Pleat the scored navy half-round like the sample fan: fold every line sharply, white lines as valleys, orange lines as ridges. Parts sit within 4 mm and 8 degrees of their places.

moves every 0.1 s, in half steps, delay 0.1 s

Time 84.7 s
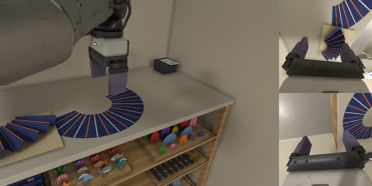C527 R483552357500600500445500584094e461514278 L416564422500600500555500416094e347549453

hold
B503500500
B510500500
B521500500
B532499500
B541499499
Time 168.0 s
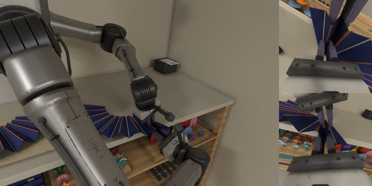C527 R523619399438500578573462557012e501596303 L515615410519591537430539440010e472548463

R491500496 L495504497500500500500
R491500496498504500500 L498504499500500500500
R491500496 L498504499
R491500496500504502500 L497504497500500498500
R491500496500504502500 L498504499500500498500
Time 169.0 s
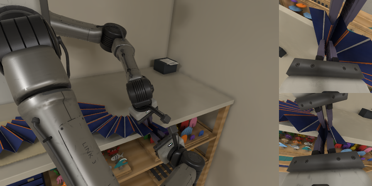C527 R520619397444500583576462552011e497596297 L513615408522591536426539445010e472547463

R491500496500506500500 L498504499500500498500
R491500496 L498504499500502498500
R489500497500504502500 L496504499
R489500497500504502500 L496504499498500500500
R489500497500506500500 L496504499498502500500
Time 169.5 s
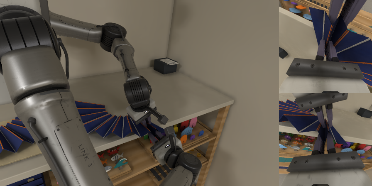C527 R518619396447500585579462549011e495596295 L511615407523591535424539448010e472547463

R491500496500506500500 L498504499e503496495
R491500496 L498504499500500498500
R489500497500504500500 L495504497500500498500
R488500495500504502500 L495504497500500500500
R489500497500504502500 L495504497500500500500
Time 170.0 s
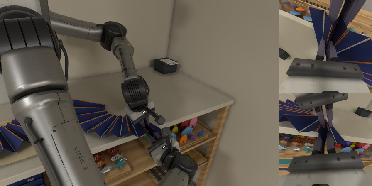C527 R517619395451500587580462546011e493595292 L510615406525591533422539451010e472546463

R491498496500506500500 L498504499500500498500
R491498498 L498504499500500498500
R489500499500504502500 L498504499500500500500
R489500499500504502500 L496506499500500500500
R489500497500504502500 L496504499500500498500
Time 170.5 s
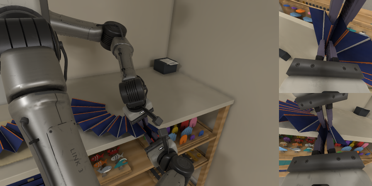C527 R515619394454500589582462542011e490595289 L509615405526591532420539455010e472546463

R489498497500504500500 L496504499500500498500
R489500499500504502500 L496504499500500500500
R489500499500504502500 L498506499500500500500
R489500499500504500500 L498504500500500500500
R489498499500504500500 L498504499498500500500
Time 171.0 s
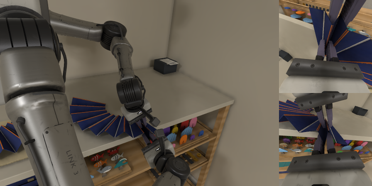C527 R513619393458500591584462539011e488595287 L508615405527591532418539458010e472545464

R489498499500504502500 L498504499500500500500
R489500499500504502511 L498504499
Re498494492 L498504500500498498500
R492498500500502502500 L498504500498498500500
R494498500497502505500 L502506501493498512500
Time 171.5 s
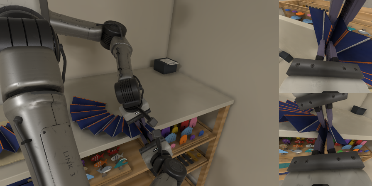C527 R512619392460500592585463537011e487594285 L507615404528591531417539460010e472545464

R494500501496502509500 L505506503488498526510
R497500503497500511500 L507508504485496532509
R499502502497500513500 L507508504485496532512
R500504502497500511500 L505508503487498532500
R500508502497500511505 L505508503487498532520
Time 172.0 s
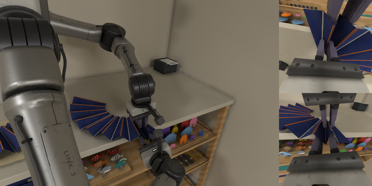C527 R511620392461500592588472537022e487593285 L508615405504598520411513457016e471548466

R502510500492500518500 L509500504493494520500
R500512500488500526508 L512492505498490507516
R500526500487500530500 L512482507500490500500
R502538501487498530507 L513478509500490500505
R515534511488490526500e518516533 L518480516500482500500
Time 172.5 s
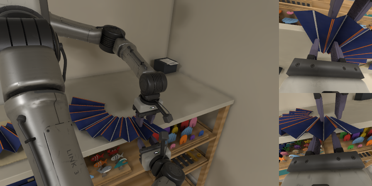C527 R511625392461500592592495539039e488594286 L511613406491598515413500451041e471549466

R532520521487480522508e539512550 L527486524500474500505
R539508525486474520500 L532490529500470500500
R541502525486474520500 L532496529500470500500
R539500523486474520500 L529502526500470500500e499498502
R534496522488474519500 L526506522500472500500e501498498
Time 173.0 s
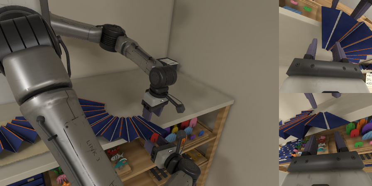C527 R519629397445500584583517554050e499596299 L517611412488598513426500432047e471548467

R522496515493484512500 L516504515500484498500
R509498504 L505502505
L498500499500500500500
hold
hold
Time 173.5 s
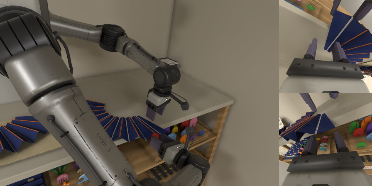C527 R524628400435499576573528562050e505596308 L521611415486598511436500423047e471548467

L502500501
R496494499497500503500 L500512498
R491482496493502506500 L495530495
R490476494492502508497 L493538496502502500500
R495478495492502508500 L496534499
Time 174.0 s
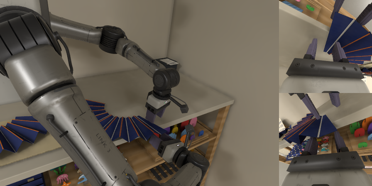C527 R523625400436500577573532560050e505595306 L520615415487598511435500424047e471550467

R500482500500500502500 L500522500
R503486503512500489496
R503488503517500479491 L500504498500502500494
R502490501519500477500 L497504497
R500490502521500476494 L495504495500504500487
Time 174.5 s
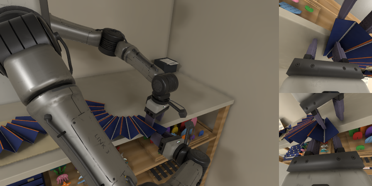C527 R523622400437500577575525561039e505594304 L520619415487598512435500424047e470552465

R500490502521500476500 L494506493500506500500
R498494500519500477493 L494504493505506495482
R498494500520500474500 L495502497513504486500
R496496499522498474492 L498500500518502481491
R496494499521498476500 L495498497519504479500
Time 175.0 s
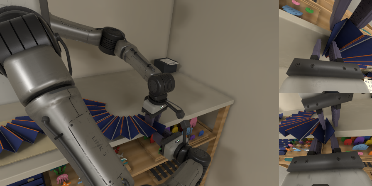C527 R524621400437501578578496563028e503595304 L518617413492599515431505428027e471551466

R493494498517498479490 L496498499521504478494
R495494497516500482490 L495496497521502478500
R493498498516500482490e497500495 L495496497519502479500e509478485
R493500498516500482491 L491494496519502479500
R493502498511502487492 L493494496515502484500
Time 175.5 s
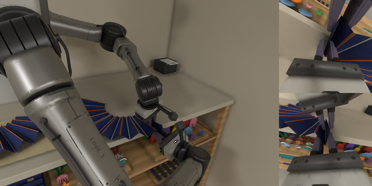C527 R523619400437500577573467560016e502596304 L516616411513594533430532436014e472546463

R493504498505504495492 L493496498
R495504497500504500493 L495498497501500498500
R496502499498504500493 L498498499
R496502499498506500493 L498498499500500498500
R494502500500506502494 L496498499500502498500
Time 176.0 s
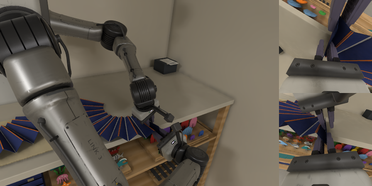C527 R522619399438501578572462558011e501596302 L514616410519591537431539440014e473545462

R494502500500506502494 L496498499
R494502500500506502495 L496498499498500499500
R495502497 L498498499498500499500
R493502498500506502500 L496500499500502498500
R493502498 L496500499
